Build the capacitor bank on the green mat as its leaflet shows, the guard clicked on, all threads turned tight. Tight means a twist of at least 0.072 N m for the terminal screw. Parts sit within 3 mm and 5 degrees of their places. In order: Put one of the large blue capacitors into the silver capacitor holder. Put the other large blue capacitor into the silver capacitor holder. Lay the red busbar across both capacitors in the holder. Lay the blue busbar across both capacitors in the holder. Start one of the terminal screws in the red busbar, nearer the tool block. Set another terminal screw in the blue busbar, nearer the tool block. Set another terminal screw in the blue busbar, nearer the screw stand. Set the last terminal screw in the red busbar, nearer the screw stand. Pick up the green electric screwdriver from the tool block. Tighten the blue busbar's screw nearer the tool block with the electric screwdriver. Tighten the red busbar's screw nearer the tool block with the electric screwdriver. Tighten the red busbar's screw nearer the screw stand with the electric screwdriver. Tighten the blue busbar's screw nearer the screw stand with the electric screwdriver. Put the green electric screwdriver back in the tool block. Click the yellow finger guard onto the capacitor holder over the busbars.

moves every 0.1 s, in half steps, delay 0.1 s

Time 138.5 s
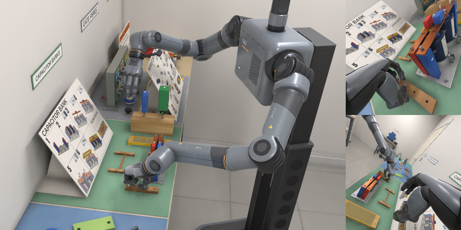C531 R469703623496598479482478404059t517509624i527584625m506584625r487540566e542687705 L479758546496600505580506440003t517467607i525440609m506456575r487460567e578681496

Lt500497500i500505500
Li500505500
Lt500497500i500505500
Lt500497500i500504500
Lt500496500
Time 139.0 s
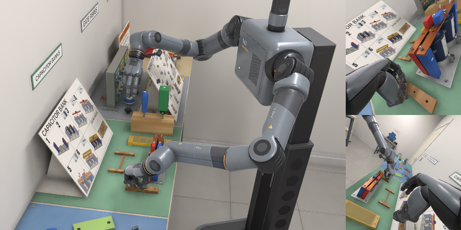C531 R469703623496598479482478404059t517509624i527584625m506584625r487540566e542687705 L479758546496600505580506440000t517463608i524448609m506456575r487460567e578681496

Lt500496500
Lt500500499i500501499
Lm500500499r500500499
L500502500t501499499i500503499m500500498r500500498
L500500500
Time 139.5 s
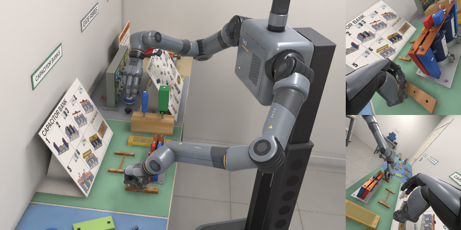C531 R469703623496598479482478404059t517509624i527584625m506584625r487540566e542687705 L479758545496600505580506441000t517462607i524449609m506456575r487460566e578681496

L500496500m500500498
L500494500
L500490500i500501499r500500499
L502478501
L502464504500498500500
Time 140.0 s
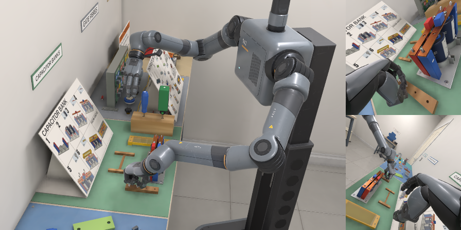C531 R469703623496598479482478404059t517509624i527584625m506584625r487540566e542687705 L479757545496600505580506441000t517462608i524450609m506456572r487460564e578681496

L507444510500492500500
L517422522500484497500
L526410533498474496500
L532412542499468494500
L537432551501466496500
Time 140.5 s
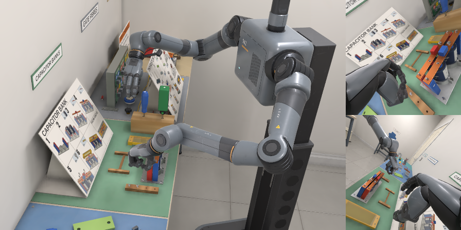C531 R469703622496598479482479404059t517509624i527584625m506584625r487540566e542687705 L483738551498600504588504453000t517462608i524450609m506456572r487460564e583679492

L542458559501464496500
L544482563500464493500
L545498561500464493500
L537514551501468496500
L523530533502478497500e503530527
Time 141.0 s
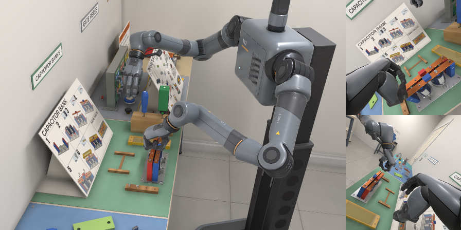C531 R469703623496598479482478404059t517509624i527584625m506584625r487540566e542687705 L495730566502600505599499485000t517462608i524450609m506456572r487460564e586687497

L513532516501488498500
hold
L500504500
hold
hold
hold
